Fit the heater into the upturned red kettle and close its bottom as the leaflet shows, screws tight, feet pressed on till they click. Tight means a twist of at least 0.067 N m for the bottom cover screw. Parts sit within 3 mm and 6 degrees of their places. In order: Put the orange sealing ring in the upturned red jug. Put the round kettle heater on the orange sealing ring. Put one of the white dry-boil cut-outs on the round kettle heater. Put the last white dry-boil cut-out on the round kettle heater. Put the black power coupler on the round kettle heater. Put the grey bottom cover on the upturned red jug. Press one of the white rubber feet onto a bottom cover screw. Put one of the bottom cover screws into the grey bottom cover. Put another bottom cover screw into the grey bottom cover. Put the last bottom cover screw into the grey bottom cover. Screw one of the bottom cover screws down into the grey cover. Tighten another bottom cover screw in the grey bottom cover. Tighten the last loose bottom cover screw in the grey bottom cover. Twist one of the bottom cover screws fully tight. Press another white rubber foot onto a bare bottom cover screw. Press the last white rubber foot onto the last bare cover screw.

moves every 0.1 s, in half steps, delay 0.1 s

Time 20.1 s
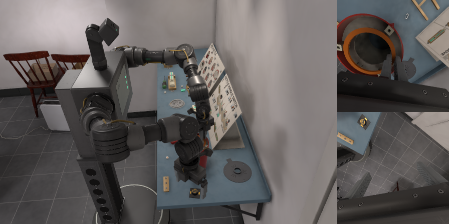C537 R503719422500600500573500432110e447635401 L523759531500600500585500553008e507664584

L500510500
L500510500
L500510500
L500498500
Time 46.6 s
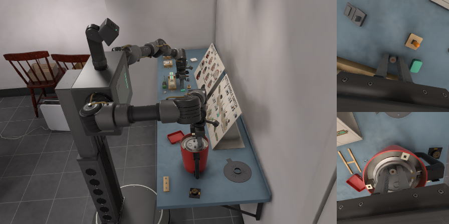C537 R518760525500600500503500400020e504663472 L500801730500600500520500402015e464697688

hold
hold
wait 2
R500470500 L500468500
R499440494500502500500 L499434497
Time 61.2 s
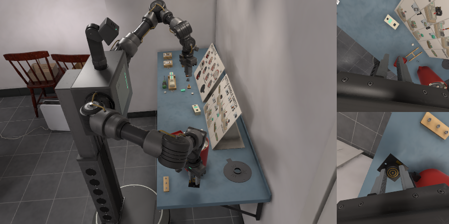C537 R509773478501600500432500573030e489670428 L511720631500600500559500419020e472634676

R502388501
R501394510
R501400527499498502500e500428519
R505434561499492502500e522450553
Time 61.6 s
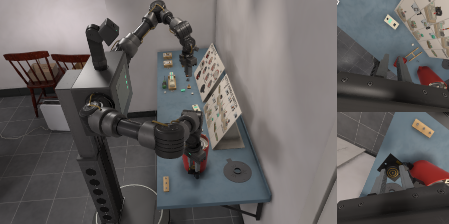C537 R509752478501600500432500573030e487658427 L511719631500600500559500419020e472634676

R509470592500488500500e539462583
R509498609500486500500e545472602
R511508610500486500500e543490605
R509512609500486500500e538504602
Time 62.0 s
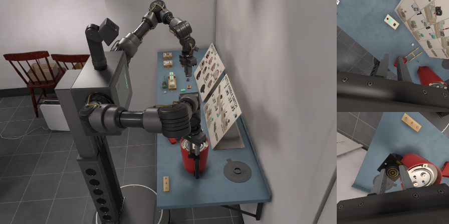C537 R510744498500600499426501567030e496649448 L511719632500600500559500419020e472634676

R508512608501486498500e532510600
R506518600501488498500e525516596
R506526585502490501500e519522584
R505536554
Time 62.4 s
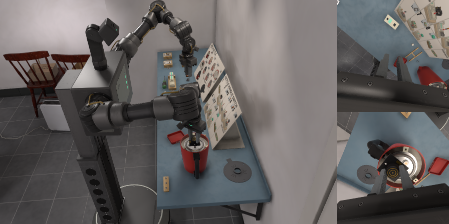C537 R512747521500600500420501560030e501652469 L511719631500600500559500419020e472634676

R502538518501498498500
R500524500
hold
hold
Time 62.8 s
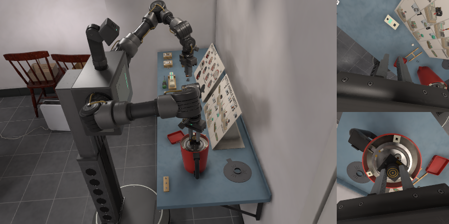C537 R512753525501600500419500558030e502656472 L511719631500600500559500419020e472634676

hold
R500500500
R499502497
R497504493
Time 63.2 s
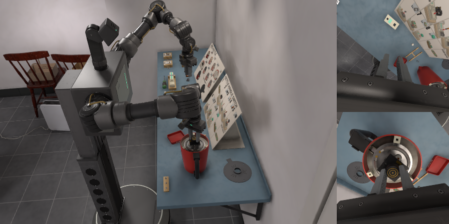C537 R512753525501600500419501558030e502656471 L511719632500600500559500419020e472634676

R497506493
R498506496
R499508502
R499508502
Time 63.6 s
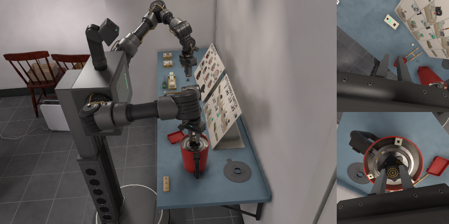C537 R512755524501600500419501558030e503657471 L511719631500600500559500419020e472634676

R500510500
R500508500
R500504500
hold
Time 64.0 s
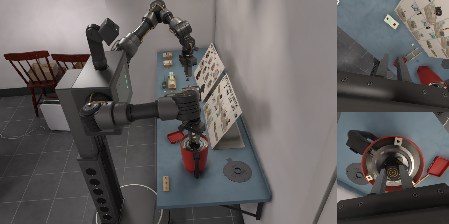C537 R512757524501600500419500558030e503659471 L511719631500600500559500419020e472634676

hold
hold
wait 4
R500500500500500500515
R500500500500500500510
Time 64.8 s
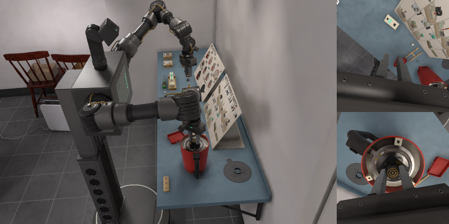C537 R512757524501600500419500558030e503659471 L511719631500600500559500419020e472634676

hold
hold
hold
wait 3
R498472499
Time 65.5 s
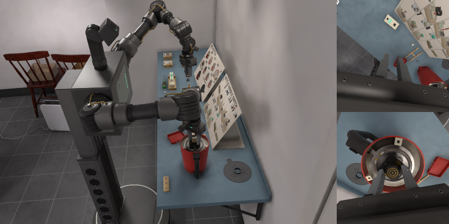C537 R512757524501600500419500558040e503659471 L511719631500600500559500419020e472634676

R502446494500502500500
R513444466500510500500
R523460436500516500520
R532476418500520500500
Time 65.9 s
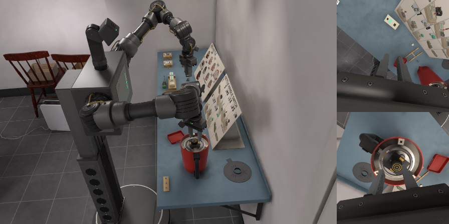C537 R514746518501600500422501563040e501652464 L510719632500600500559500419020e472634676

R536486413502522501500
R530492426501520503500e483492446
R520494448499514502500
R509496475498506499500
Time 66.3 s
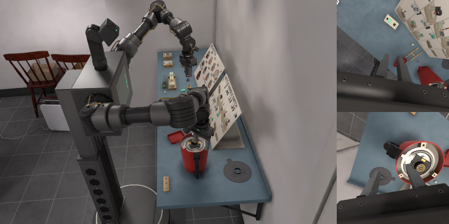C537 R521744502500600501432500573060e497650452 L511719631500600500559500419020e472634676

R503498492
hold
hold
hold
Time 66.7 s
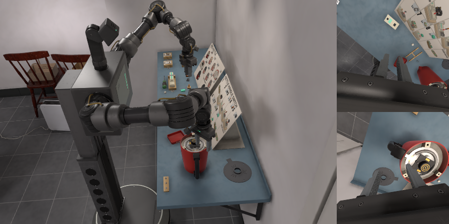C537 R521744501500600500432500574060e497650451 L511719632500600500559500419020e472634676

hold
B500500504
B500500516
B500500533
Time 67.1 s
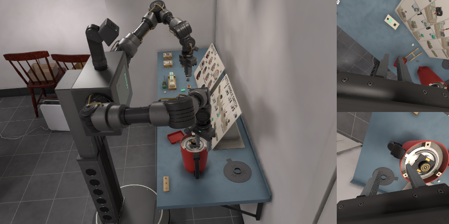C537 R522744502500600500432500573060e497650451 L510719632500600500560500420020e471634676

R499500504 L497500505 B500500548
R500498507 B500500559
B500500566
L498500503 B500500569
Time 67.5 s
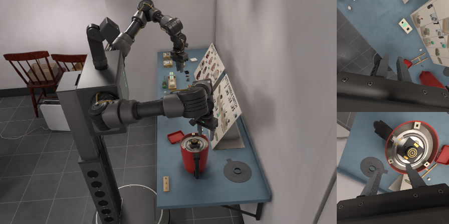C537 R527744522500600500422500562060e509650465 L495719649500600500571500430020e453634685

R498500499 B500500566
B500500557
B500500545
L503498495 B500500531
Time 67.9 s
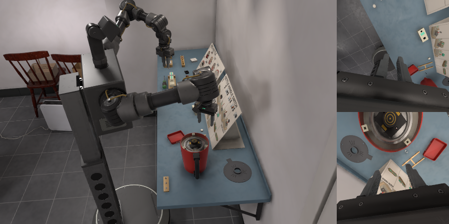C537 R529744548500600500411500546060e522650489 L474719666500600500583500444020e425634694

B500500514
R502500494 L503500495
L503500495
hold
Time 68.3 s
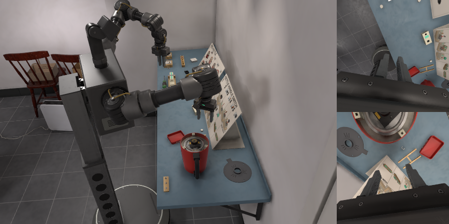C537 R529744552500600500410500543060e525650496 L470719669500600500585500448020e417634695

hold
R499500502
hold
hold
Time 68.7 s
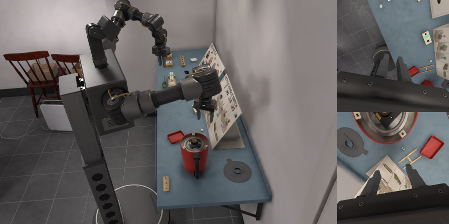C537 R529744552500600500410500543060e525650496 L470719669500600500585500447020e417634695

hold
R520518477500510500500 L498526518500498500500
R540536457500522500500 L496556538500496500515
R556550444500530500500 L496576553500494500500
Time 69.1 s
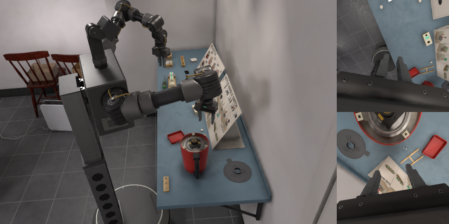C537 R533748548500600500413500550060e526653492 L469725672500600500586500449020e417638697

R564554437500534500500 L499582559500492500500
R564556432500536500500 L496586560500492500500
R564556432500538500500e503538463 L496586560501494498500
R564558429500540500500 L494588563501494498500e493564517
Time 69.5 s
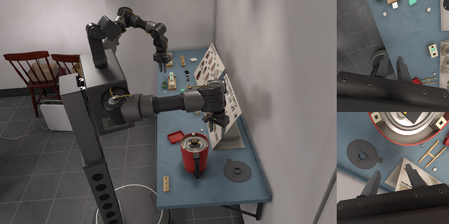C537 R545758536500600500427500568060e527660485 L469741684499600499588500453020e416647701

R564556432501540498500 L494586563501492498500e491576518
R566556433501542498500 L495588562501492498500e494568513
R566558433500544500500 L495588562501494498500e497566508
R563558434498546499500 L496586560501494498500e502560504
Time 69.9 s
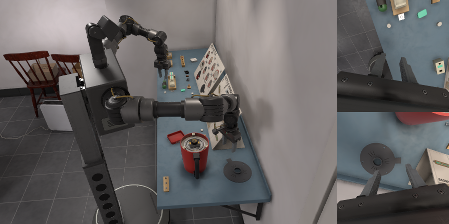C537 R559770521500600500451499587060e527669478 L468760697499600499590500457035e415661704

R557558439498544499500 L496588560501492498500
R537556462501528498500 L500588555501492498500
R517552482 L497590548
R504528498 L498574528501498498500
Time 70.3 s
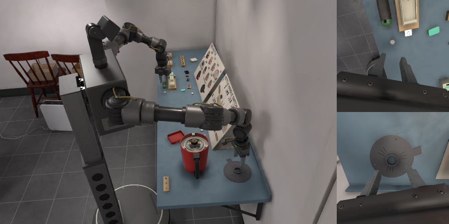C537 R569784510500600501475499597060e527682479 L467781710499600499593501462035e418676704

R500510500 L501556510
L502528501
L501510498
hold
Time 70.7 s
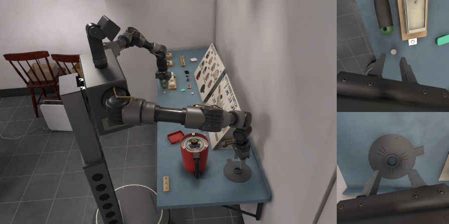C537 R569785510500600500474500597060e527683479 L467789712500600500593500463035e420680703

hold
hold
hold
R497524498
R495548497
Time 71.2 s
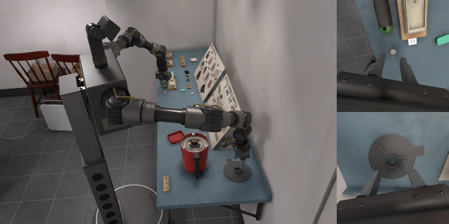C537 R569787510500600500474500597060e527684479 L467789712500600500593500463035e420680703

R494556498497500501500
R498548499
R497542501500500500500
R498534499500500500472
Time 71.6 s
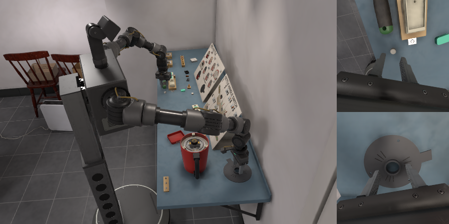C537 R568797510500600499474501597060e526690483 L467789712500600500593500463035e420680703

R500520500
hold
hold
hold
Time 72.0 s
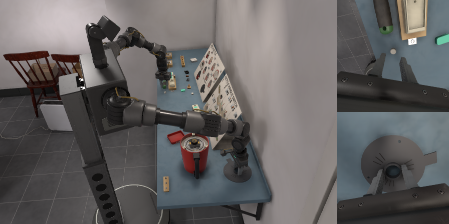C537 R568801510500600499474501597041e525694485 L467789712500600500593500463035e420680703

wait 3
L502516501
L503534502
L502540501
L500536500
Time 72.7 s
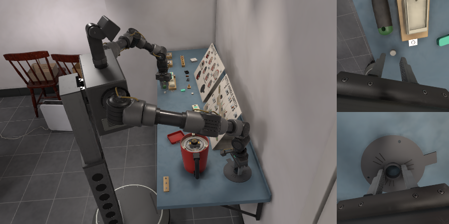C537 R568800510500600499474501597041e525694484 L467794712500600500593500463035e422684701

L500532500
L499528502501500498474
L500516500
L500504500
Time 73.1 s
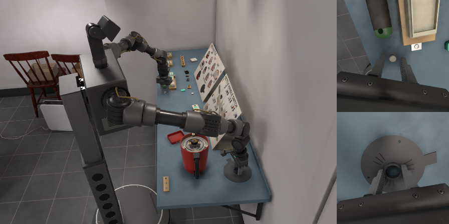C537 R568800510500600499474501597041e525694485 L467800712500600500593500463035e423688700

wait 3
L500500500500500500493
hold
hold
R500468500 L500476500
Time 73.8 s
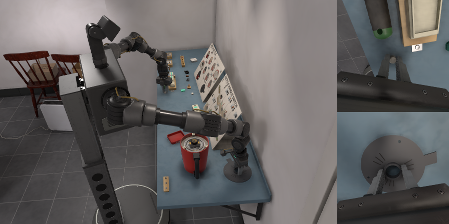C537 R568801510500600499474501597041e525694485 L467801712500600500593500463016e423688700

R500434500e508446474 L498448499
R500406500e506426466 L492426490500506500500
R497396498e505426467 L486420478499514502500
R498390499e500426471 L479422470499522502500
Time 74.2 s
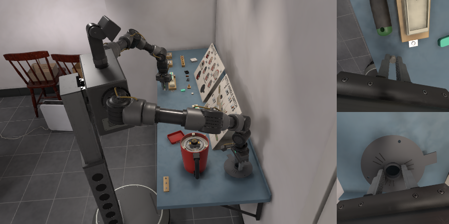C537 R568789510500600499474501597041e527685480 L467791711501600500592499461016e420682703

R500390500 L478430461499528502500
R500392500 L480446465499526502500
R499392502e494426484 L486460474500518500500
R489392505 L492480487500510500500
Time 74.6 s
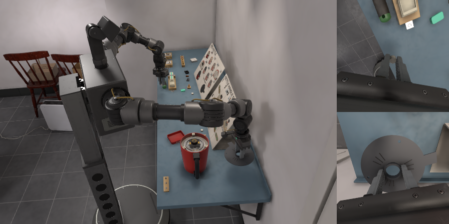C537 R568763510500600500474500597041e526666473 L462776703500600500583500444016e410672706

R480398513500496500500 L496494495
R470426521500468500500
R463454523500438500500
R456478526501420503500e494470498
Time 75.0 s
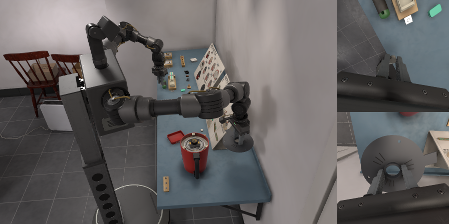C537 R563744513501600500459501591041e524655470 L462774702500600500581500442016e410672706

R451488530501412503500e495470504 Le497506501
R446494534500412500500e496474507
R442498536500412500500
R439500538499412502500
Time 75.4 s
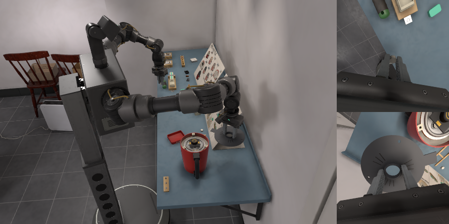C537 R552742520501600500412501548041e523649471 L462774702500600500581500442016e410673706

R436502542500412500500
R435502543500412500500e501486524
R433502547500412500500e500480536
R437500552502412501500
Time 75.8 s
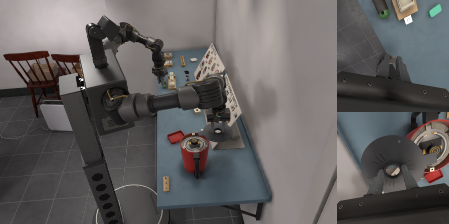C537 R540742528501600500400501492041e523647475 L462774702500600500581500442016e410673706

R440500558501412503500
R443502568499412502500
R444504578500412500500
R447502587500412500500e494488592
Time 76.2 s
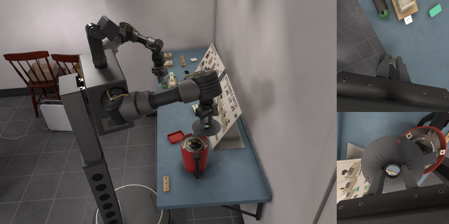C537 R526743542500600500432500427041e524644490 L462774702500600500581500442016e410672706

R450500597500412500500e489486600
R458500599500416500500e483490602
R461502602502420501500e479496601
R466502602502424501500e473496599
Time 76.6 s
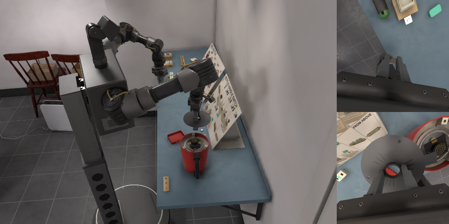C537 R516743563500600500490500400041e520642513 L462774702500600500581500442016e410673706

R468502599503430499500
R471502587501438498500
R475502570500450500500
R486500539500472500500
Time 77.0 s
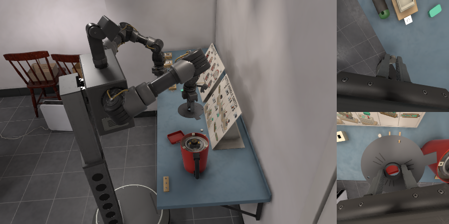C537 R510744581500600500534500406041e515642528 L462774702500600500581500442016e410673706

hold
hold
hold
hold
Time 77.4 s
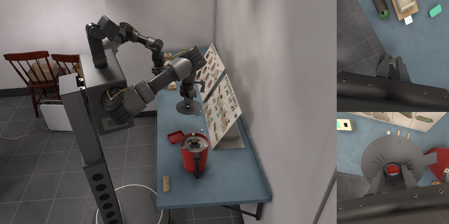C537 R508744586500600500546500411041e512642532 L462774702500600500581500442016e410673706

hold
B500500497
B500500487
B500500472
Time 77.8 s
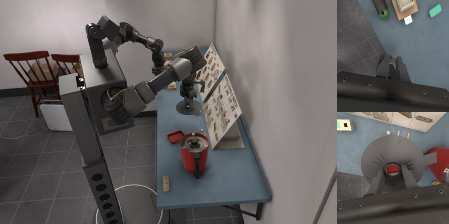C537 R508744586500600500545500411041e512642532 L462774702500600500581500442016e410673706

L503498495 B500500457
B500500445
R502500494 L505498496 B500500437
B500500430
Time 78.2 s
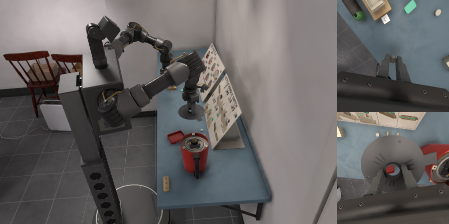C537 R513744569500600500532500405041e509642512 L484774691500600500572500431016e437673701

R499498497 B500500428
B500500428
B500500432
B500500438
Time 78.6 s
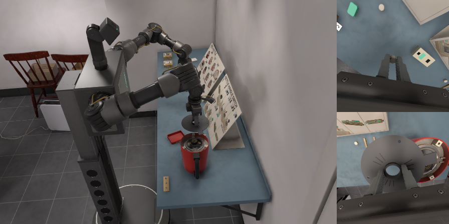C537 R515744546500600500514500401041e502642494 L510774671500600500558500418016e462673692

B500500446
B500500459
R498500503 L498500503 B500500473
B500500488
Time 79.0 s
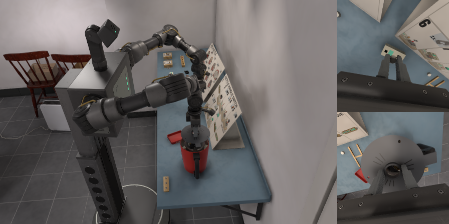C537 R513744525500600500496500400041e491642476 L530774649500600500543500410016e487673677

R500498507 L497500505
hold
hold
R499500497
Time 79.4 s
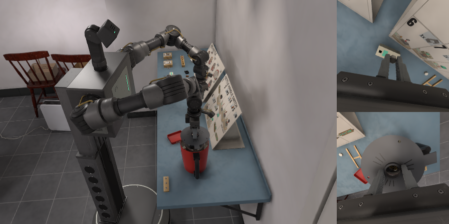C537 R513744525500600500495500400041e490642476 L531774649500600500542500409016e487673677

hold
hold
hold
hold
